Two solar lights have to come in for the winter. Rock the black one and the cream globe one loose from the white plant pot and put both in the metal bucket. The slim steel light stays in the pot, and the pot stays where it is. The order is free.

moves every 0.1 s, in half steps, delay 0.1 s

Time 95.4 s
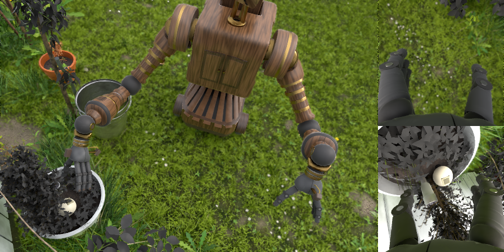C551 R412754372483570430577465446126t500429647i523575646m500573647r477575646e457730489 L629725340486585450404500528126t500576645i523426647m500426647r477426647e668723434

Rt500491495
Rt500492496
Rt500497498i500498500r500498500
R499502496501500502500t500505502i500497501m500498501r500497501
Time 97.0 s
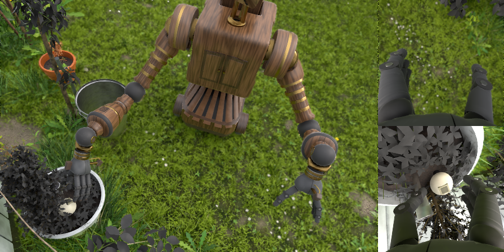C551 R414762363481576438570466437068t500464648i523550650m500549649r477550650e463727475 L629725340486585450404500528126t500576645i523426647m500426647r477426647e668723434

R501518483500502494500t500510496i500491498m500491498r500491498
R501518483501502492500t500505497i500491498m500492498r500491498
R500516484499500490500t500499499i500496499m500497499r500496499
R498514486499500490500t500493500i500500499m500501499r500500499
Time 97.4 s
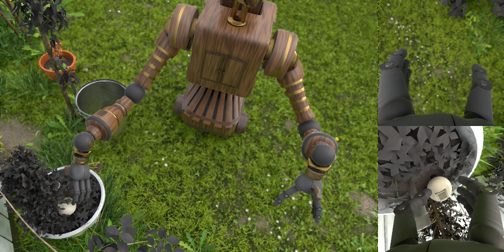C551 R414766359485577438568462437050t500472644i523540647m500540647r477540647e463724470 L629725340486585450404500528126t500576645i523426647m500426647r477426647e668723434

R497514487499500490500t500491501i500499500m500499500r500498500
R495514488498500488500t500483501i500506500m500506500r500505500
R492514488497500487500t500484500r500505500
R491514489494500487500t500485500r500506500
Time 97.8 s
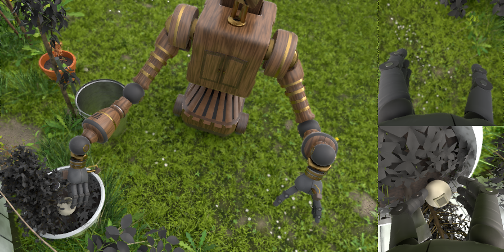C551 R413769356493577437563455437071t500456645i523544647m500544647r477545647e462720466 L629725340486585450404500528126t500576645i523426647m500426647r477426647e668723434

R491512492494500487500t500489499
R493506495t500492499
R496502498497500497500r500501500
Rr500500499
